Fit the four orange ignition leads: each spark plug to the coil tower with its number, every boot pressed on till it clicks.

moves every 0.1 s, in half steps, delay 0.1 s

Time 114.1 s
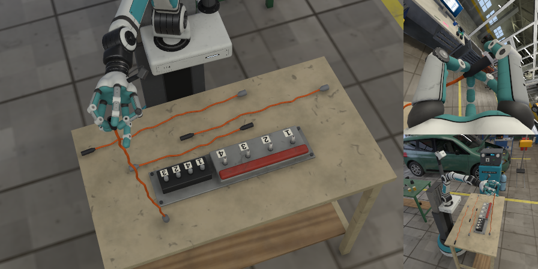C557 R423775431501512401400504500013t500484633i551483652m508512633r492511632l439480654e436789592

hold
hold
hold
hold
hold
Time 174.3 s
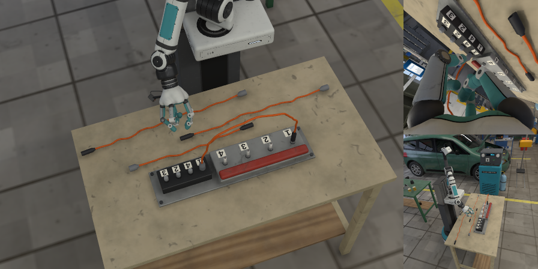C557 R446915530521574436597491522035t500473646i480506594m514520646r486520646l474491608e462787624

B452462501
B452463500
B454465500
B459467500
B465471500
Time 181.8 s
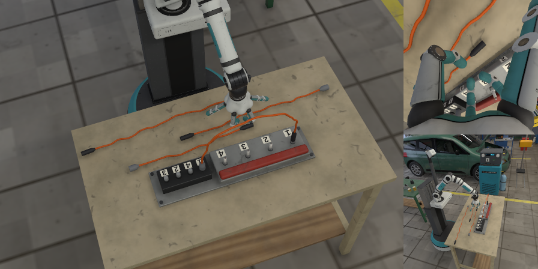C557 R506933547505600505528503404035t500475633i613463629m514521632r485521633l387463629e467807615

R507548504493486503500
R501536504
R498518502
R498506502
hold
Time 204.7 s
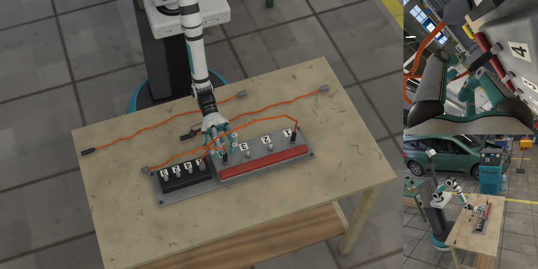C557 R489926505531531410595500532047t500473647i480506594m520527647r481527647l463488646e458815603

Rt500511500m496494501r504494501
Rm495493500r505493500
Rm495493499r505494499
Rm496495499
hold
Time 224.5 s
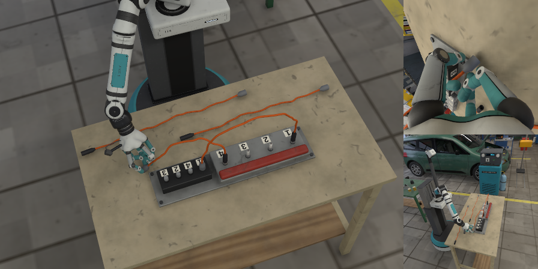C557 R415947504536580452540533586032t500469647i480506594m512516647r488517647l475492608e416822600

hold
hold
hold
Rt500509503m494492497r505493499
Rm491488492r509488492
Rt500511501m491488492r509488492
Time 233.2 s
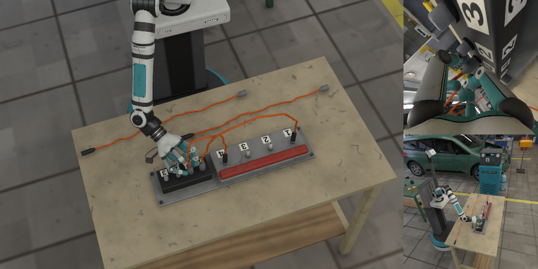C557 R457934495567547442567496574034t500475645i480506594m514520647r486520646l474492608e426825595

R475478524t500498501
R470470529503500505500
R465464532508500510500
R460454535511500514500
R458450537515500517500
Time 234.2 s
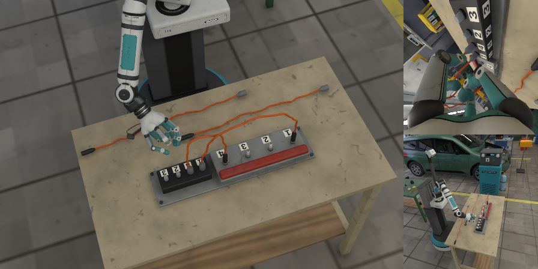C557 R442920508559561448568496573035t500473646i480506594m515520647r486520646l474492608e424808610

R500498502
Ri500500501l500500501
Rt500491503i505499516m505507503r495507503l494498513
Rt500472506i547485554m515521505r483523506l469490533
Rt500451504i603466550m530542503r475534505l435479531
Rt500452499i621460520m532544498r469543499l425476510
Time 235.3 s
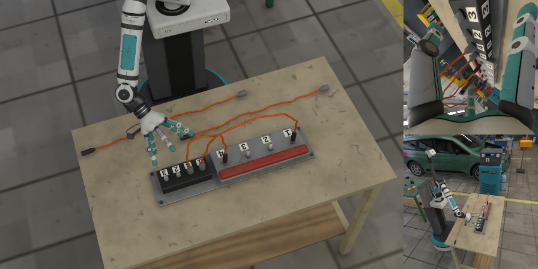C557 R442920508559561448568496573158t500410647i606466635m552572647r448571648l388464630e423808610

R493496503501506496500t500511499m497497499r502496499
R485496503504514491500t500513500m495494500r505493500
R477494502507524483500t500511500i503499497m494492500r506492500
R473492501509534477500t500507500m494492500r506492500
R467492504512542472500t500505500m494491500r506492500
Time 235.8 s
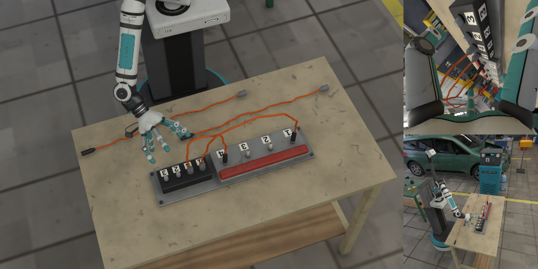C557 R439919508558558443576487563140t500424647i612464630m547564647r454564647l388463630e422807611

R458490504512548468500t500504500m494492500r506492500
R456490504515552464500t500504500m494491500r506491500
R456492504515552464500t500506500m494491500r506491500
R455490503513552464500t500507500m494491500r506491500
R455490503513554466500t500507500m494491500r506491500
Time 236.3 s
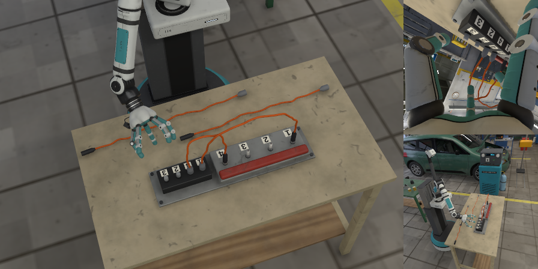C557 R427917508544551426587455521114t500432647i611464631m538551647r462551647l388463630e420805615

R455490503515554466500t500507500m493491500r507491500
R455490503513552466500t500508500m493491500r507491500
R452488505513552464500t500508500m493491500r507491500
R452490505513552464500t500508499m493491495r507491495
R452488505511554465500t500509500m493490491r507490491
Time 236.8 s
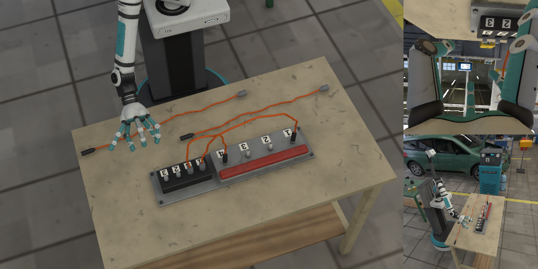C557 R414915509522550416566429475085t500444647i611464631m528538647r472538647l388463630e421801619

R452492507513554464500t500510500m493491489r507491489
R454492507513552464500t500511497m494492490r506492490
R456492506511552464500t500511493m494492494r506492494
R458494508511552464500t500511490m498497497r502497497
R460494508514550462500t500510489m498498499r502498499
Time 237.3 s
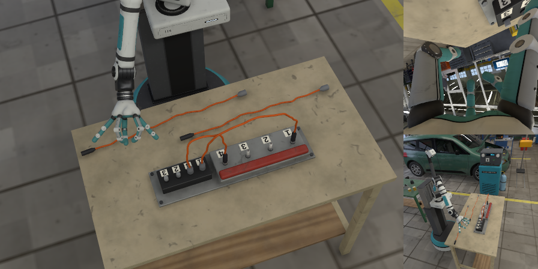C557 R401914510499557418519419444051t500461642i611464631m518524634r482524634l388463630e423799622

R460492508514550462500t500510492m498497499r502497499
R460494508511552464500t500508497m499499500r501499500
R458494508511554465500t500501502i501499499m497496498r503496498l501500501
R460496508511554465500t500495502i502499498m499499500r501499500l499500499
R460494508511552467500t500498499m499498500r501498500
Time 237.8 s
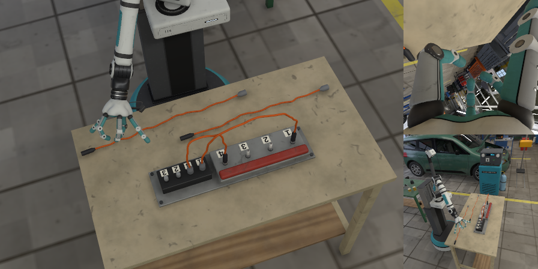C557 R390913512483568429463429440038t500471635i611464631m515521632r485521632l388463630e424798624

R460496508510552471500t500504498
R459496510509554473500t500509496m498497498r502497498l500500499
R459496510509556473500t500513493i498501502m495493495r505493495l502500501
R459498510507558473500t500501500i501500499m500501500r500501500l498499498
R463502511507560473500m502502502
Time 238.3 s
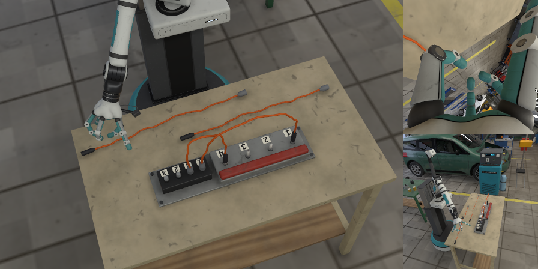C557 R380913514473579445425447461029t500477630i612464630m513518631r487518631l391465633e423798623

R467506512507560475500r497504503l494498494
R471508513507560475500i502499498l496499496
R475512515507560475500
R476516516507558477500
R479520514507558477500
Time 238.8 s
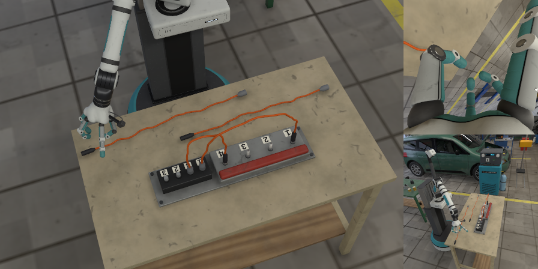C557 R371916518469590469405472512034t500474633i612463630m515520632r485520632l389464631e420804616

R479522514505560474500
R479522514505560474500
R479524514505560474500
R479528514505558474500
R479534514505558474500
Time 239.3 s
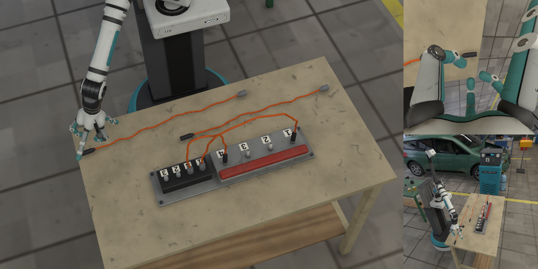C557 R366923522480597489421491561035t500474633i613463629m515520632r485520632l389464631e413812609

R481540513505554476500
R484546511504548478500
R488552510503536484500
R490556508502524488500
R495550505501514494500
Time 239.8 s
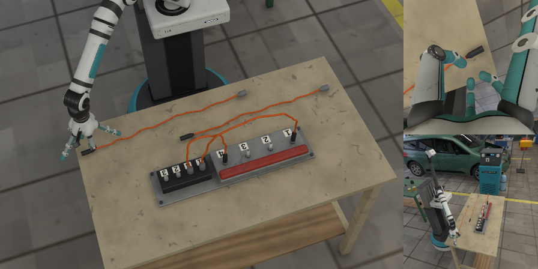C557 R362936525496600499453499588035t500474633i613463629m515520632r485520632l389464631e405823603

R497536504
R502518502
R502506502500500500500
hold
R502498502
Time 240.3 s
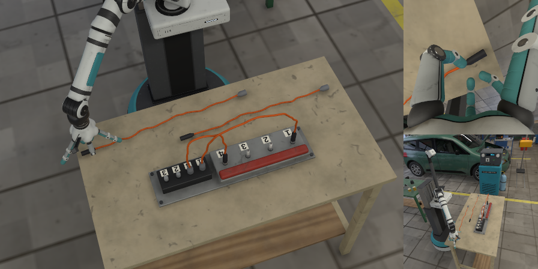C557 R361943525498600499457500590035t500474633i613463629m515520632r485520632l389464631e403826601

hold
hold
R502496502
R504496503
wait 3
R502506502498502500500
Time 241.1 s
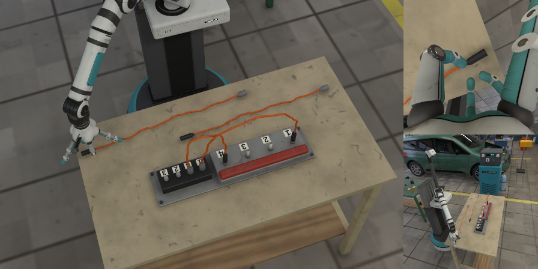C557 R361943525498600499457500590035t500474633i613463629m515520632r485520632l389464631e404826602

R502516502
R501526504500504502500
R502532502499506504500
R502532502
R502528502
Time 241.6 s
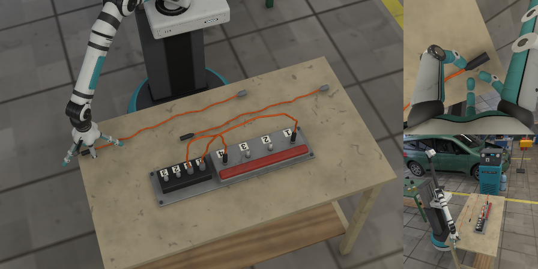C557 R362950525497600499460500592035t500474633i613463629m515520632r485520632l389464631e403829600

R500518502
R500512502
hold
R502500502
Rl496499496
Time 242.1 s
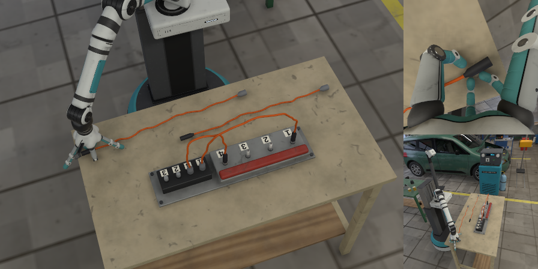C557 R361954525497600499460500592035t500474633i613463629m515520632r485520632l388464630e402831599

hold
Rt500502500m499499500r501499500l498499498
Rt500505500m497496500r503496500
Rt500505500
Rt500505500m497496500r503496500l499500499
Rt500504500m497496500r503496500
Rt500504500m497496500r503496500
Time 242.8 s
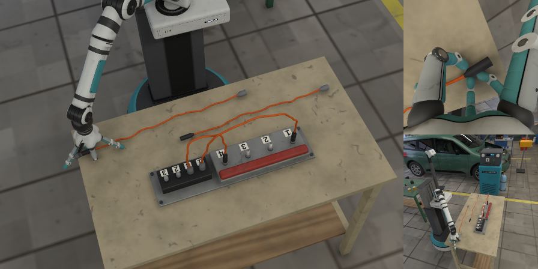C557 R361954525497600499460500592023t500481633i613463629m512515633r489516633l388464630e403831599

Rt500505500m497496500r503496500
Rt500501500m499500500r503496500
Rt500499500r503496500
Rm500500499r503496500
Rt500505497i499500501m498496497r501498498l499500499
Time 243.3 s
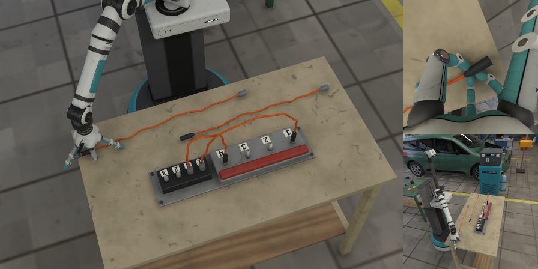C557 R361953525497600499460500592017t500482633i613463629m510514633r492511633l389464631e403831599

Rt500509495i496502504m496494496r502497496l503501502
Ri493503507m496494496r502497495l506502505
Ri492503507r502496496l508502506
Rt500507495i493502506r502495496l507502506
Rt500508495i494502505m497493496r503494496l507502505
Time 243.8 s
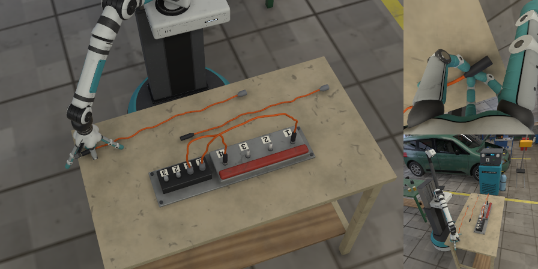C557 R362953525498600499460500592014t500484632i605466636m509513632r493511632l394466635e402831599

Rt500509494i495501504m496493495l506502505
R500494502m496492495r503493495
R500486502
R500472502
R502458502
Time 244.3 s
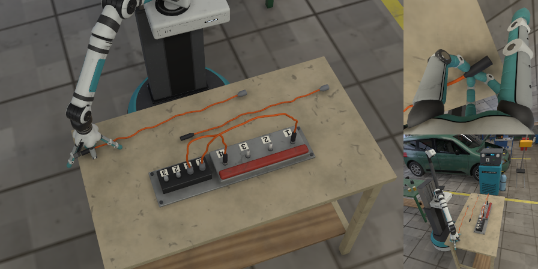C557 R361951525497600499460500592013t500484632i599468640m508513632r493511632l398467639e403829600

R502446502
R502446502
R500464502
R502486502
hold
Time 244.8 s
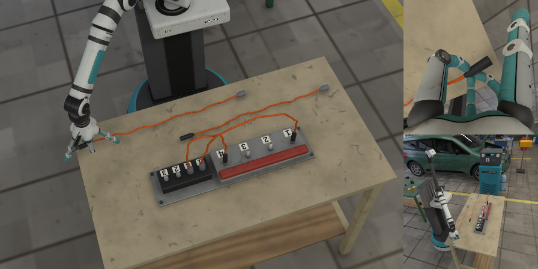C557 R361941525497600499460500592013t500484632i599468641m508513632r493511632l399467640e404824603

hold
Rt500509493i503499498m497492495l497499498
hold
Ri494502504l506502504
Ri492503505l508503505
Ri492503505l508503505
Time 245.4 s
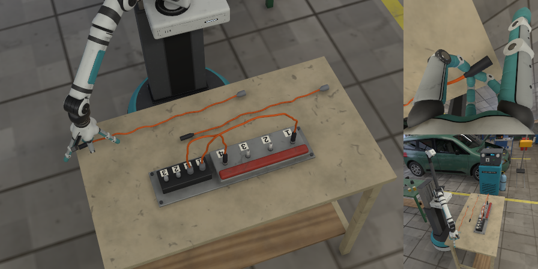C557 R362941525497600499460500592013t500484632i596469642m508512632r493511632l403469642e405824603

Ri491503505l508503505
Ri491503504l509503504
Ri491503504l509503504
Ri491503504l509503504
Ri491503503l509503503
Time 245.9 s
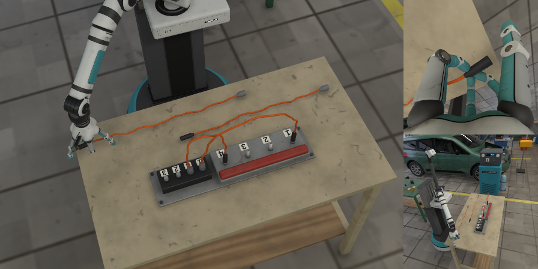C557 R362941525497600499460500592013t500484632i583473649m508512632r493511632l418474650e404824602

Ri491503503l509503503
Ri491503503l509503503
Ri503499498l497499498
Ri500500499l497499499
Ri492503502l505501501
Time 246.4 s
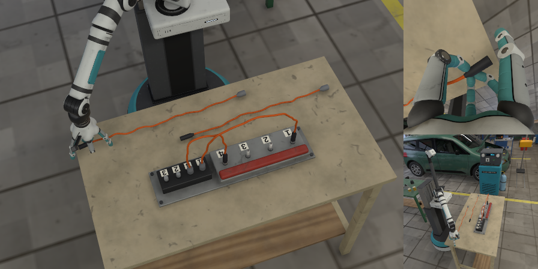C557 R362941525497600499460500592013t500484632i577475651m508512632r493511632l424476652e404824602

Ri491503502m496492495l510503502
Ri491503502l509503502
Ri492502501l506502501
Ri493502501l505502501
Ri494502501
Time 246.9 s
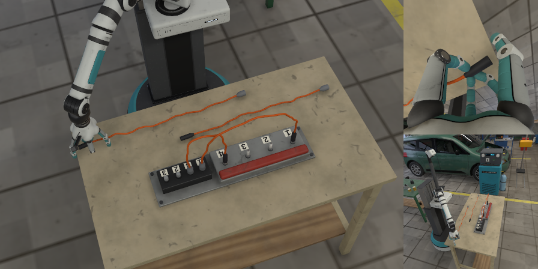C557 R362941525497600499460500592013t500485633i564479653m508513632r493511632l435479654e404824602

hold
hold
Ri504499499l497499499
Ri493502500l504501500
hold
Ri491503500l506502500
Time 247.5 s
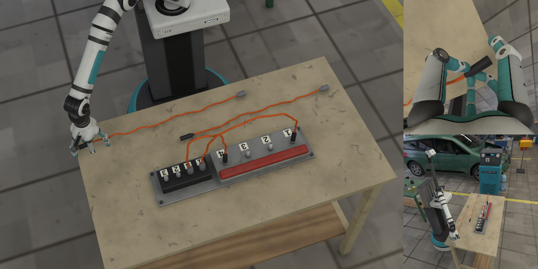C557 R362941525497600499460500592013t500485632i557481654m508513632r493511632l439480654e404824602

Ri494502500l505501500
Ri495502500l505501500
Ri496501499l505501500
hold
hold
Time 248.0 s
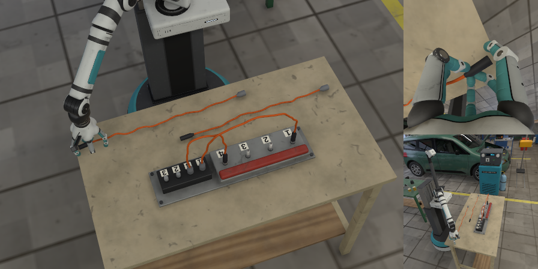C557 R362941525497600499460500592013t500485632i549484653m508513632r493511632l446482654e404824602

R502472500492498498500
R502442500482494498500
R504408503473492501500
R505386503467490504500
R508374502464488507500
